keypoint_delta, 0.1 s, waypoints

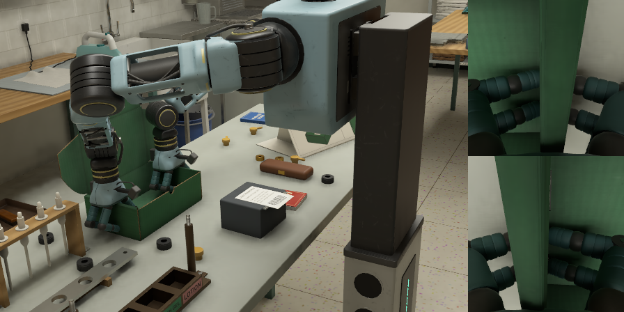R -186 661 1450, 5 100 2, -50 4 -86, 3, tips 19 -12 108, 19 7 105, -19 7 106, -19 -12 108. L -305 661 1242, 4 100 -5, -51 -3 -86, 3, tips 19 10 107, 19 -9 108, -19 -10 108, -19 9 108. Base. Camera 662, -1 36 93, 100 4 0

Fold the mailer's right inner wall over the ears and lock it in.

R501517506505500495500499487t500498500i500503500m500503500r500498500 L497508499507500501502500494t500490492i500515486m500515487r500485487 B501500500
